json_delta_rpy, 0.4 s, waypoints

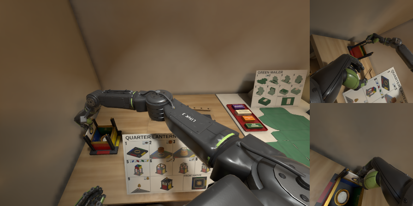R 597 111 162, -2 1 -100, 50 87 0, 0, tips 15 37 125, 24 50 126, 6 53 124, -10 43 56, -22 42 51. L 273 101 151, 42 -90 8, -88 -39 26, 26, tips 15 -27 124, 21 -67 125, 4 -67 126, -12 -68 122, -27 -70 109. Base. Camera 96 -37 682, 67 -34 -66, -45 -89 0

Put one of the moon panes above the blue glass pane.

{"right": {"position": {"x": 0.2, "y": -0.2, "z": -0.9}, "rotation": {"roll": 0.3, "pitch": -0.2, "yaw": -0.3}, "grip": 0.26, "thumb": {"thumb_x": 0.7, "thumb_y": -10.1, "thumb_z": -0.8}, "index": {"index_x": 0.0, "index_y": 17.7, "index_z": 0.6}, "middle": {"middle_x": -0.1, "middle_y": 12.4, "middle_z": 0.2}, "ring": {"ring_x": 1.0, "ring_y": -4.0, "ring_z": 3.0}, "little": {"little_x": 1.0, "little_y": -3.0, "little_z": 3.0}}, "left": {"position": {"x": 0.2, "y": 0.2, "z": -0.1}, "rotation": {"roll": 0.1, "pitch": -0.1, "yaw": 0.0}, "thumb": {"thumb_x": 0.1, "thumb_y": 0.1, "thumb_z": 0.0}, "index": {"index_x": 0.0, "index_y": -0.1, "index_z": 0.7}, "middle": {"middle_x": 0.0, "middle_y": 0.0, "middle_z": -0.2}, "ring": {"ring_x": 0.0, "ring_y": 0.7, "ring_z": 0.0}, "little": {"little_x": 0.3, "little_y": 0.3, "little_z": 0.4}}}
